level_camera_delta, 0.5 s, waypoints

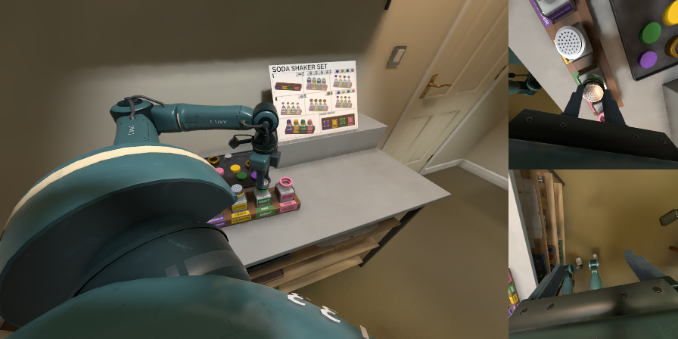R 522 229 26, 0 100 0, 59 0 -81, 110. L 28 376 394, 0 100 0, 37 0 93, 34. Base. Head 54 40. Camera 509, 0 64 77, 100 0 0

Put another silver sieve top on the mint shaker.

R500500500 L499505500500500500490 B500500500 E499500
